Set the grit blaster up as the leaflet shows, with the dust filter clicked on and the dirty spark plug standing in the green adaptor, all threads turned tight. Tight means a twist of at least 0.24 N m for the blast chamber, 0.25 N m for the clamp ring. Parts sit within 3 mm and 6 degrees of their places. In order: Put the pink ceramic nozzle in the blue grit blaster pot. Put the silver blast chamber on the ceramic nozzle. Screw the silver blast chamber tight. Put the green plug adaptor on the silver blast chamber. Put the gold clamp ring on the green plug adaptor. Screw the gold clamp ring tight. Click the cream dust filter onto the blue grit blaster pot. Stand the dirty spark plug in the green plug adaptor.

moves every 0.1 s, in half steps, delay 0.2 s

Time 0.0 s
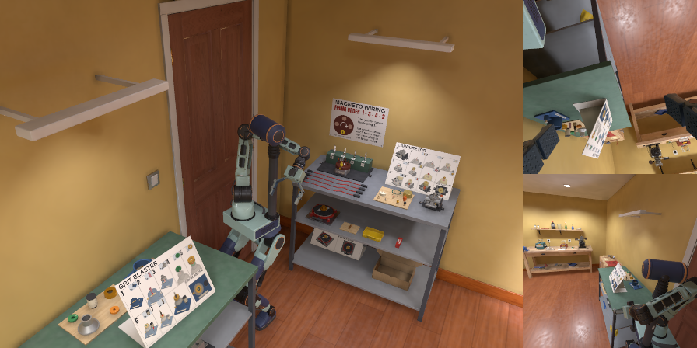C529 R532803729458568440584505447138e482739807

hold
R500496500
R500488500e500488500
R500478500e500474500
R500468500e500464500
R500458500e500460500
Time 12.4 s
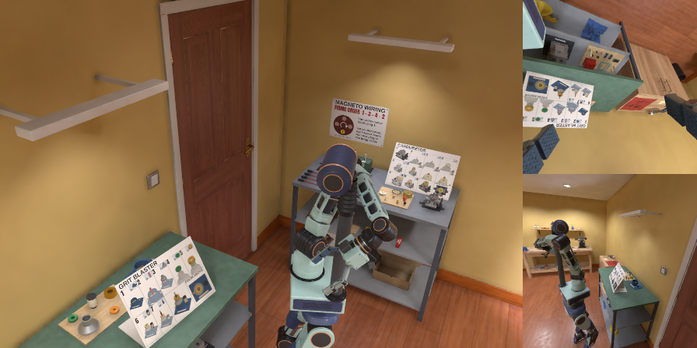C529 R551757529427568493514505401138e586695620

B519527481
B521530479
B523533477
B524534476
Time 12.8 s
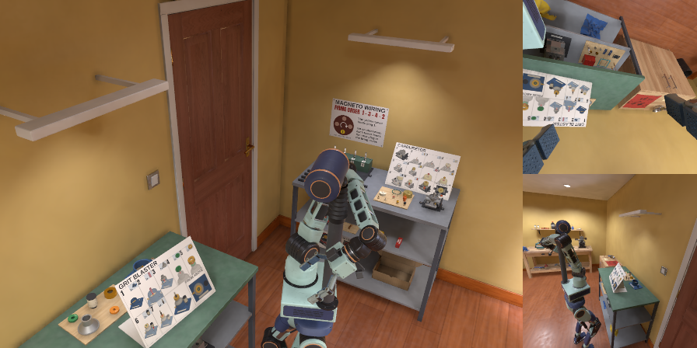C529 R539757520427568497509505401138e579695609

B525535475
B526536474
B526537474
B525535475
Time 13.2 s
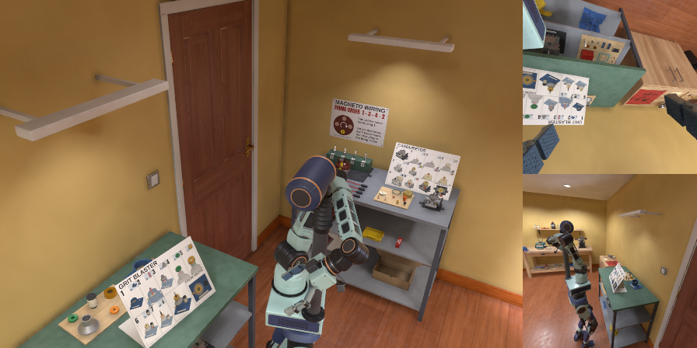C529 R520757507427568503501505400138e567695594

B525535475
B523533477
B522531478
B519528480
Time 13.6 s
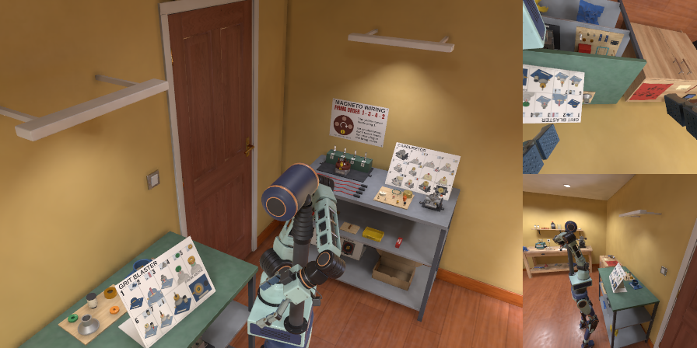C529 R500757496427568509493505400138e554695578

B517525482
B515522485
B513518488
B510514490
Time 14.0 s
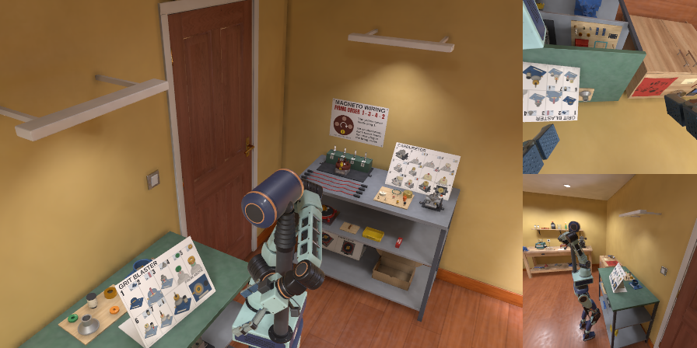C529 R484757488428568513487506401138e542695567

B507510493
B503505496
hold
hold
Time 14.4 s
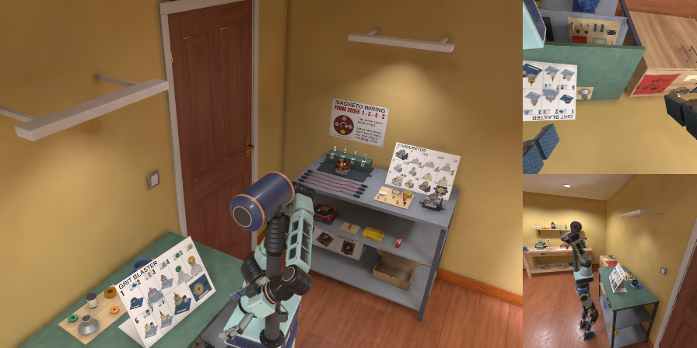C529 R477757485428568515485506401138e536695561

hold
hold
hold
R498494497501496502500
R493482490504488507500
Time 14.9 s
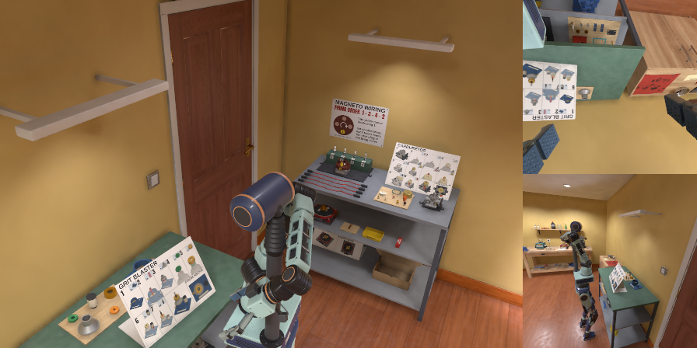C529 R477757485428568515485505401138e536695561

R489466481509478513500
R486446468513466520500
R488426457519456528500
R490406446525448536500e490498524
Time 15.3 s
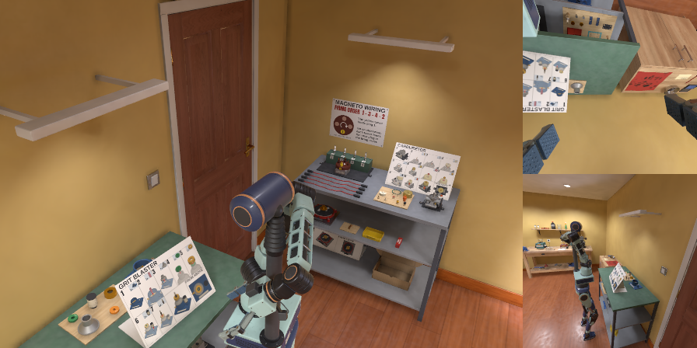C529 R476753483424564510494509401138e536695562

R500386440530442545500e486498529
R513368433534440554500e486500533
R532352433537442562500e486500533
R552340434539444572500e485500535
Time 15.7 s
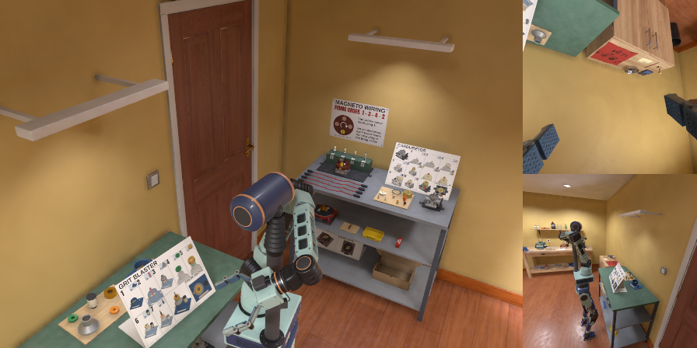C529 R474732471410543488527530408138e534695567

R570332443538450578500e483502536
R586334456535458583500e482502534
R600340469530464584500e479502533
R609348482526472584500e478500532
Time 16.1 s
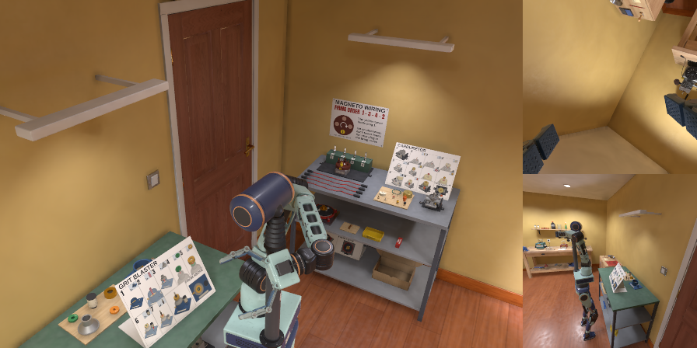C529 R484698457410504456534571438138e529694574

R605366499519482579500e479500526
R605380509514488575500e480502523
R595400515509492566500e482502520
R579422517504496553500e486502515
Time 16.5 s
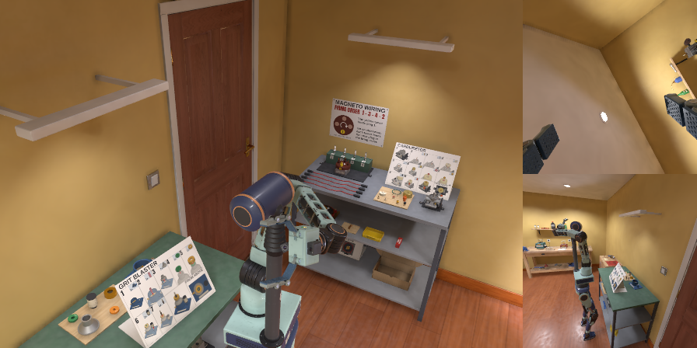C529 R506666453431467436495591459138e524694580

R559446516503498539500e491500511
R539464512499500527500e491500508
R519482507499500513500
hold
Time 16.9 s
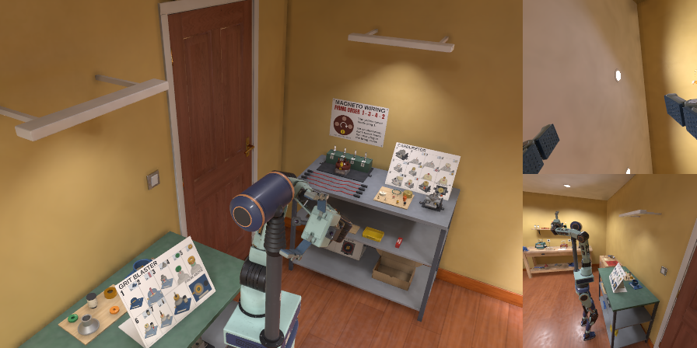C529 R524648456451447431459584464138e521694583

hold
hold
hold
R500498500498498501500
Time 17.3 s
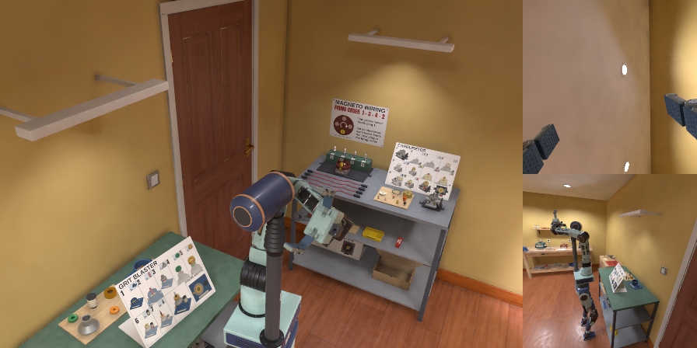C529 R527646457454444431455582464138e520694584

R499492498
R498484497498496501500
R496474493498496501500e509504503
R496464493497494502500e516506506
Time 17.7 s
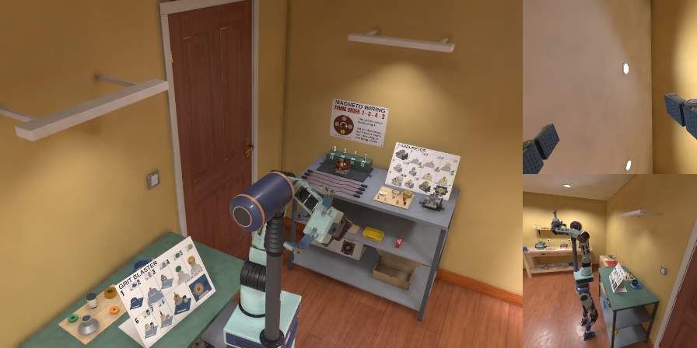C529 R526644456455443431455581463138e520694584

R496456493496492505500e516506506
R494448495495490506500e516506506
R495440496495488506500e521508505
R496436498496488508500e523508506
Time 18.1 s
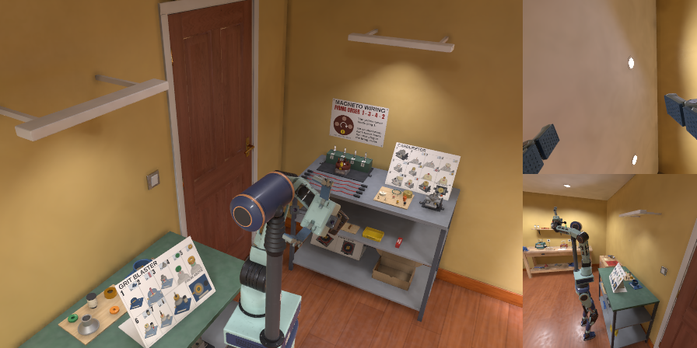C529 R525636455460440430455579458138e523695584

R497432502498488511500e525510505
R496430508499488513500e528512505
R495428513502490513500e531512503
R493434519504494517500e533512499
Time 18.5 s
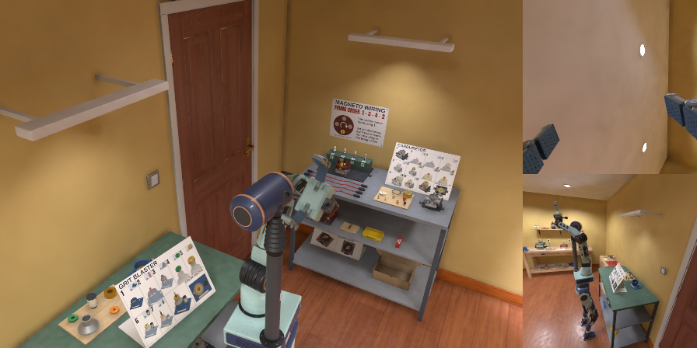C529 R524621454470436429454575452138e528697585

R486440522507496517500e534514496
R475448524511500517500e535514491
R459456528516508516500
R440466533520514515500
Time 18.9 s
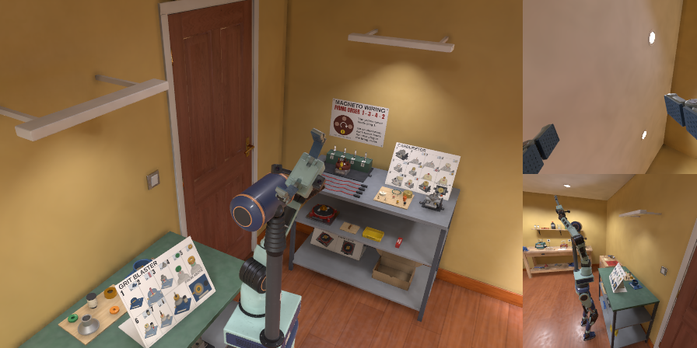C529 R521607459481437425447571453138e536700585

R420474542522518514500
R398484557522524511500e524504474
R385490576522530511500e528506466
R384496596525532515500e525504462
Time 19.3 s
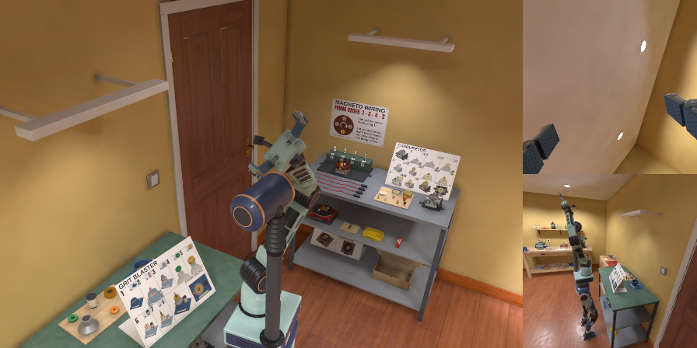C529 R506600467478447418435571471138e542702581

R394500611523532516500e520502458
R414504623521530517500e517502457
R444508627522528519500e515502458
R472512630523528520500e515500458
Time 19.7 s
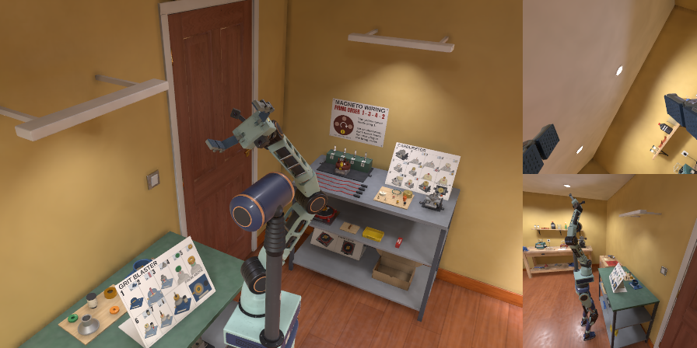C529 R481599490464458417424565500138e547703573

R495516624522526521500e512502458
R517522614522524521500e509502460
R535526602523522523500e507502461
R546528589525520522500e505500465
